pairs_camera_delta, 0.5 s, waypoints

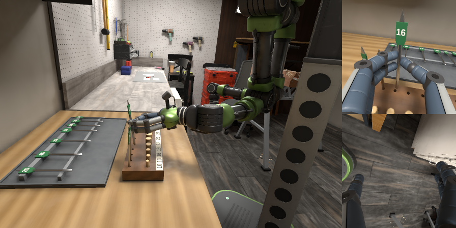R 234 54 1332, -33 77 55, -42 -64 64, 126, tips 0 -75 146, 12 74 147, -12 74 147. L -116 30 602, -97 19 -16, -21 -33 92, 2, tips 0 10 145, 12 -10 146, -12 -9 147. Base. Camera 1177, 6 -94 -34

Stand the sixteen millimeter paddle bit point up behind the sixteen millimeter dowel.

R: position x=+0 y=+0 z=+0 index index_x=+0 index_y=+0 index_z=+0 middle middle_x=+0 middle_y=+0 middle_z=+0 | L: position x=+1 y=+27 z=+9 rotation rx=-1.2 ry=-1.9 rz=+6.7 grip=-2 thumb thumb_x=+0 thumb_y=-11 thumb_z=-5 index index_x=+0 index_y=+9 index_z=-4 middle middle_x=+0 middle_y=+9 middle_z=-3 | base forward=+0 left=+0 turn_left=+0.0
